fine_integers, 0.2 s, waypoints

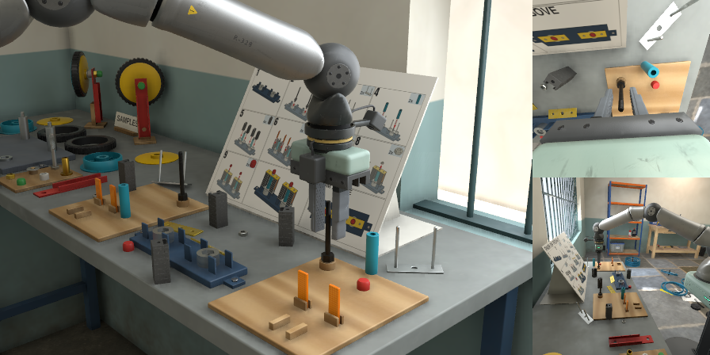R 611 -397 834, 0 0 -100, 0 -100 0, 30. Camera -54 -1015 1196, 63 71 -30, 75 -67 -1
61086,-39656,83361,-31400,6,28,3044

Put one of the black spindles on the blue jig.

61082,-39658,82885,-31417,1,0,3044
